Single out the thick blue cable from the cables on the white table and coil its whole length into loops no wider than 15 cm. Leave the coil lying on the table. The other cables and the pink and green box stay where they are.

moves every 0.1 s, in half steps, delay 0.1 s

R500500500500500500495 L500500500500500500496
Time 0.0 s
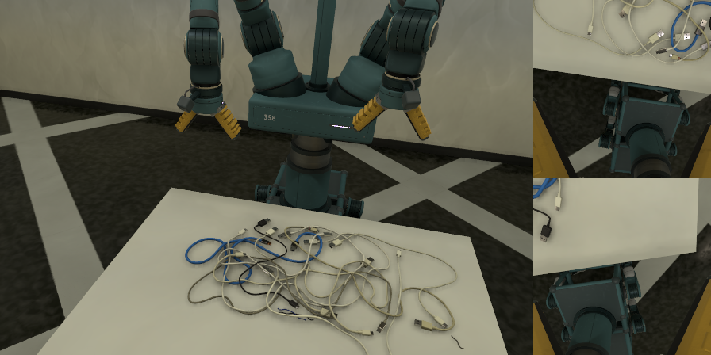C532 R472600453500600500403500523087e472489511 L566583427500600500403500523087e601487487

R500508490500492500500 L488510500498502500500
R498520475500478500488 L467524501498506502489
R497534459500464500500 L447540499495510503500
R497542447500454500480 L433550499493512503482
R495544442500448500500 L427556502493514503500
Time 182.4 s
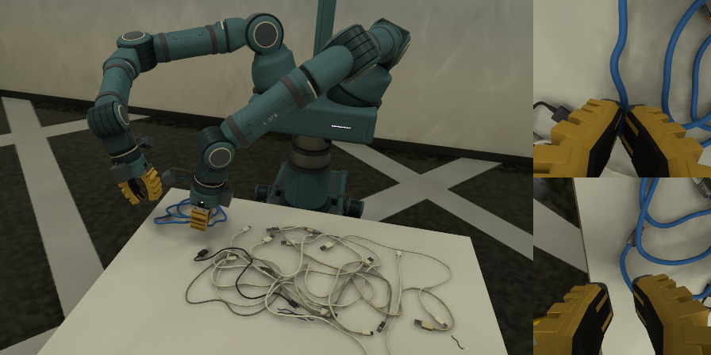C532 R435635439532594489594466489019e414574527 L469640424478597501516502599000e547552454

L498488498502496512500
L498492500
hold
hold
hold
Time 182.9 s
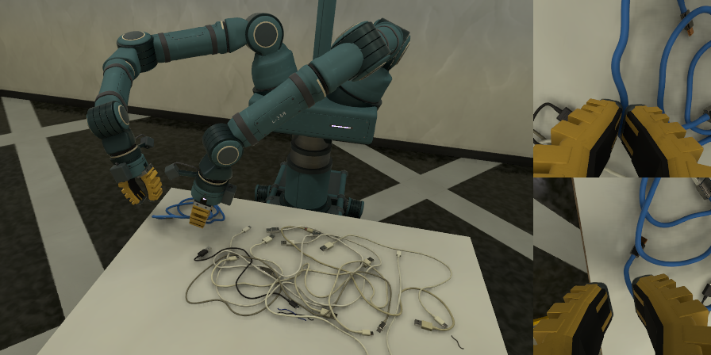C532 R435635439532594489594466489019e414574527 L469638424471596502513502599000e551550452

hold
R498500498505520495500e500506500
R498500498512542490500
R498500498514560486500e496502510
R499498496517572485503
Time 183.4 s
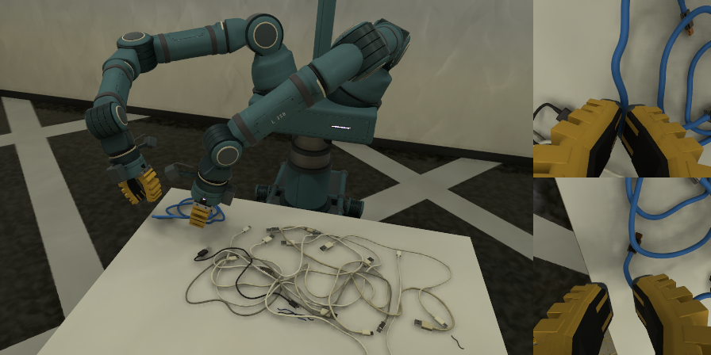C532 R435635439535593488587463468019e414575528 L469638424471596502513502599000e551550452

R497500495519578481500e496500512
R497500495521580481500
R496500497521580481500e496496513
R496498497519580481505
R499500496519578481500e496492512
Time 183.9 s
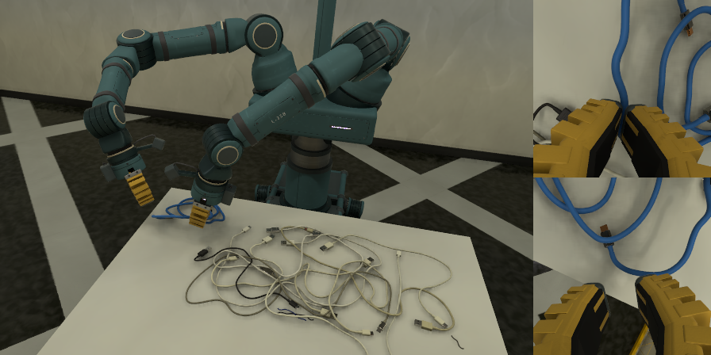C532 R434635437537590476527465410026e412573532 L469638424471596502513502599000e551550452

R501502494522578479500
R503506492523576473500
R506508491521576469500e499504506
R508508489521576469500e499504504
R510508489521576469500e499500506
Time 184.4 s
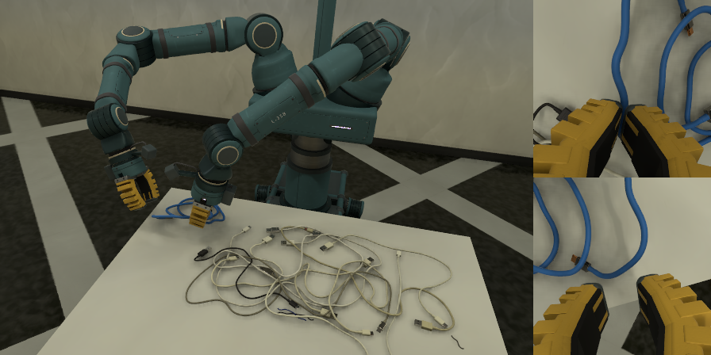C532 R435636435539586467459484410026e412572533 L469638424471596502513502599000e551550452

R510508489519572469500
R508510491519572469500
R506508491519566473500
R508504491516554478500
R505504495513542482500e500490500
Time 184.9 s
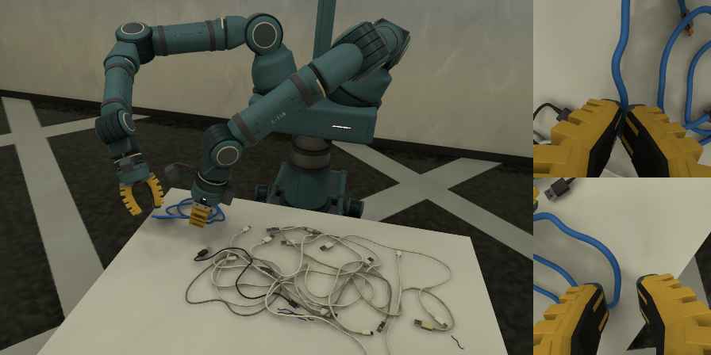C532 R437638433537582457413515454026e412570533 L469638424471596502513502599000e551550452

R503504496509532485500
R502502498505520493500
R502500498502506498500
hold
hold
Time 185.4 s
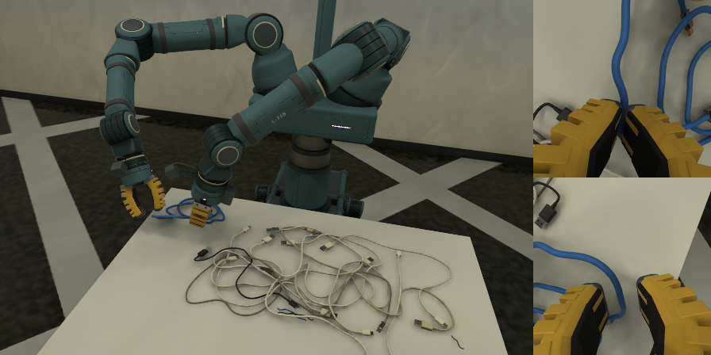C532 R438639432535582455407525473026e412567532 L469638424471596502513502599000e551550452

R502506498500500500496
R505512497
R505516497
R505516497
R505512497500500500496
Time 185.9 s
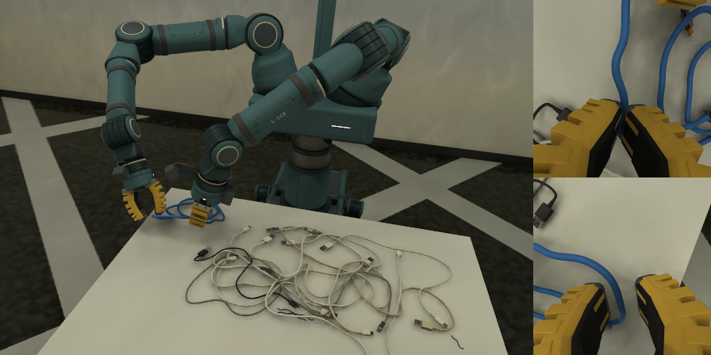C532 R439641431535582455407525473023e412569531 L469638424471596502513502599000e551550452

R503510496
hold
R500502500
R500500500500500500479
hold
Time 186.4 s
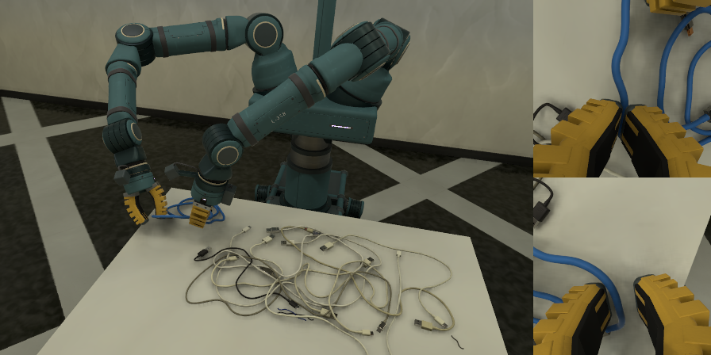C532 R439643431535582455407525473017e412570530 L469638424471596502513502599000e551550452

R500500500
hold
hold
hold
hold
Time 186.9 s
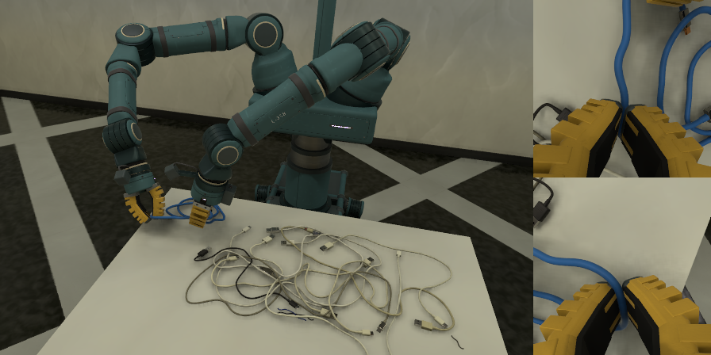C532 R439643431535582455407525473003e412570530 L469638424471596502513502599000e551550452

hold
hold
R497500493500498500500 L498500498
R494500487502496500500 L497500495500498500500
R491498480504494501500 L497500495
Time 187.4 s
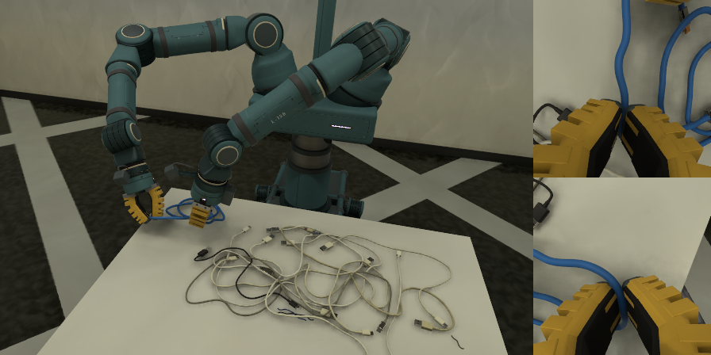C532 R439643430536582455407525472003e413570530 L468638424471596502513502599000e551550452

R490496476506492501500 L497500495500498500500
R492496476512490502500 L497500495502496500500
R495494479518490503500 L497500495
R497494481522490504500 L497498493502496498500
R497492483524490504500 L497498493503496496500
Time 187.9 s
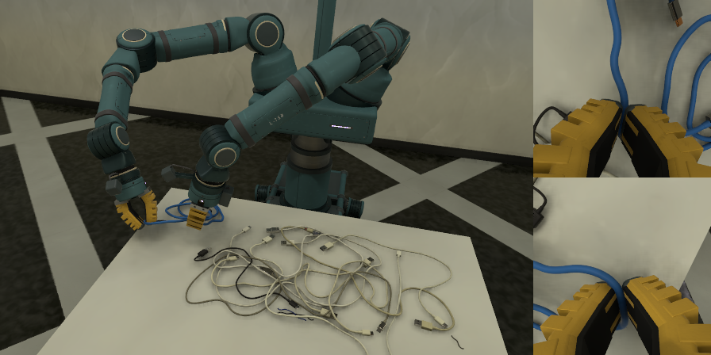C532 R437642424538587468410527467003e416571521 L467638422471596502510501599000e550552452

R498492486524488504500 L499498496501496496500
R498490488524488504500 L501500496501496494500
R499488494523490506500e526498454 L500498498503498494500
R500486500523492508500e522494463 L500498500503498494500
R500488502519492507500e522486467 L500498502501498494500
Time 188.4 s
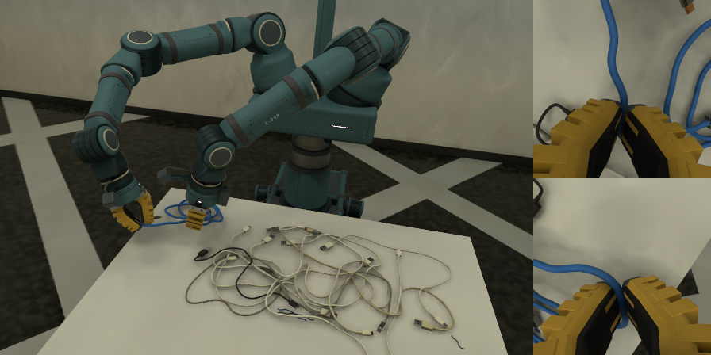C532 R436639421536593494412532465003e424569505 L467637421476597503507498600000e547553453

R500488502517492507500e521486473 L502498500501498494500
R500490502513494504500 L500498500501498496500
R502498502512496504500 L502504502501498496500
hold
R500498500
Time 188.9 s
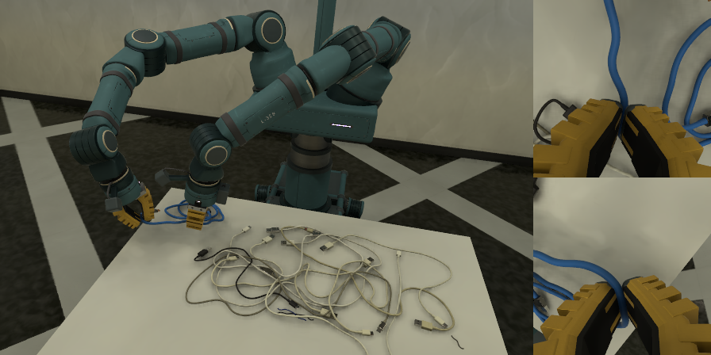C532 R436637422532595506412532464003e427567500 L467637421480598503505498600000e545553454

hold
hold
R500500510502506500500 L500500500500502500500
R502500523502516500500 L498500502500504500500
R504498535502524500500 L497500504500506500500
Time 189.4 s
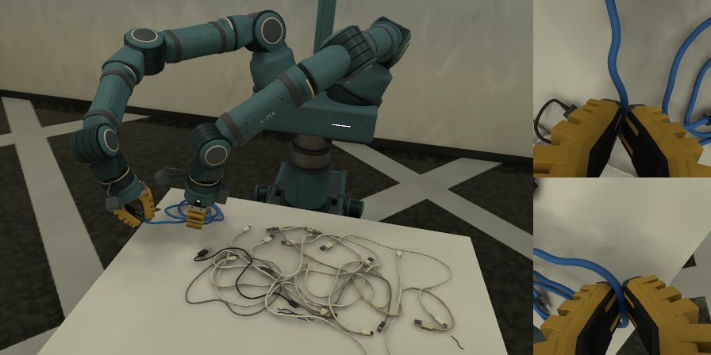C532 R437637423532595506411532467003e427566500 L467637421480598503506498600000e545553454

R507498542504528501500 L495500505500506500500
R509500544506532499500 L495500505500508500500
R509500544504532499500 L493500505500508500500
R510498540502532498500e476480545 L493500505502506500500
R512498536502534498500e479486543 L493500505502506500500
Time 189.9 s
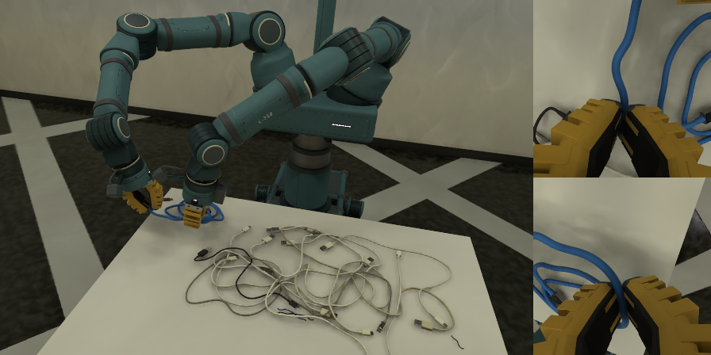C532 R439637434533595500406533494003e420560512 L466637423480598505513498599000e544554455

R515500535502534498500e483480540 L495500505504506501500
R515500533500534498500e486476536 L493500505504506503500
R515500531501534496500 L493502505504504503500
R515500531501534496500 L491500505504504501500
R517502529501534496500 L491504507504504499500
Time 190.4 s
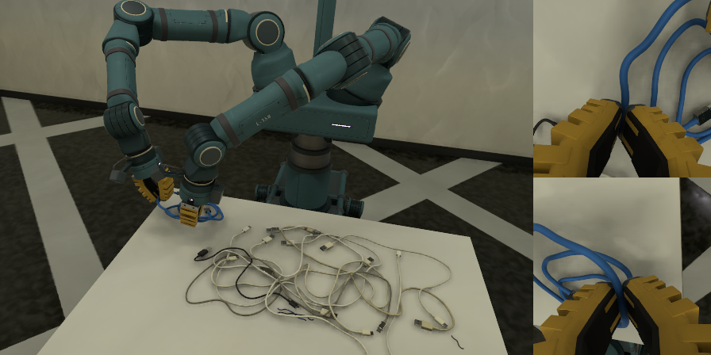C532 R443636444533594490410534526003e415554523 L464637424479597509518495598000e543556455

R518500525501536494500 L491500507504504499500
R518500523501534496500 L491500507504504501500
R518502523499534496500e499474518 L491502507504504501500
R521502520499536494500e499476516 L491502505504504499500
R521502518499536494500e502474511 L491500505
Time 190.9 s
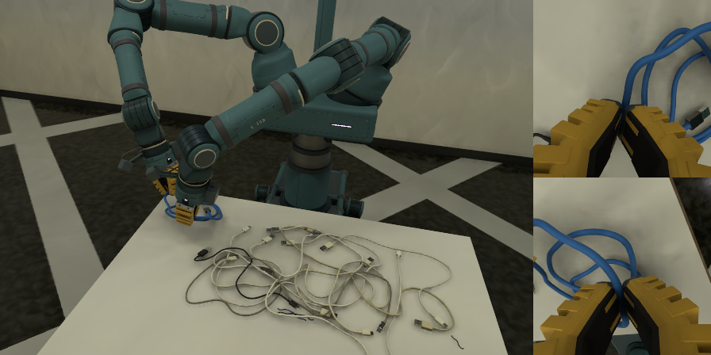C532 R449637451532592478427538557003e414545530 L461638426481597514522490597000e540560457

R522500514499536496500e508466499 L491500507502502498500
R522502512499534496500e511464494 L490502509505502497500
R516500511499528496500e511468492 L491500505
R513502508499522496500e510476491 L493500503
hold
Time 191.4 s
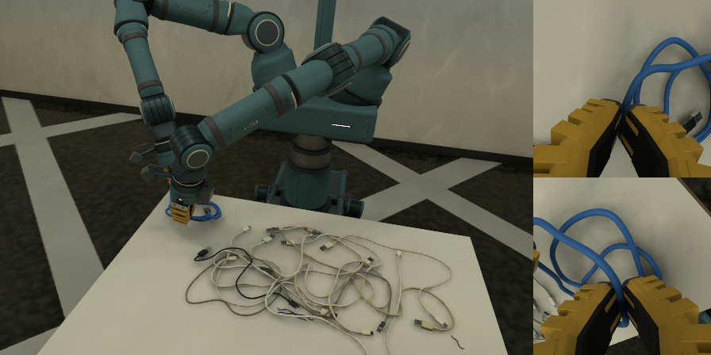C532 R453637454528591469446542573003e416538529 L459638427482597517523487596000e537562458

R502500500500504500500
L500502500500500498500
hold
hold
hold
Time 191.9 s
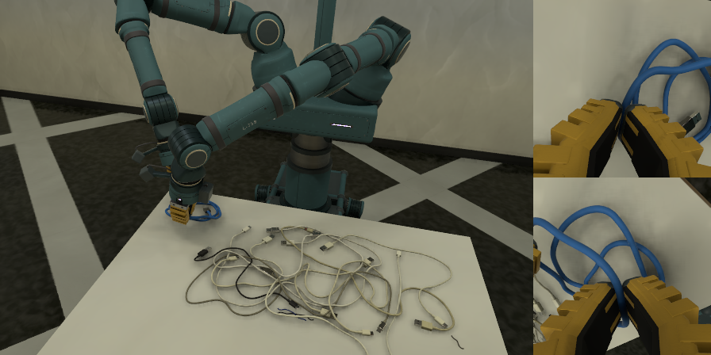C532 R454637454527591468449542575003e417536528 L459638428483597517523487596000e536562459

R502500502500506498500 L498498502498508502500
R501502506501512496500 L493500503495518503500
R503502509501518496500 L489500504493526505500
R505502509501524496500 L489502508493532505500
R505504509501526496500 L489502508493536505500
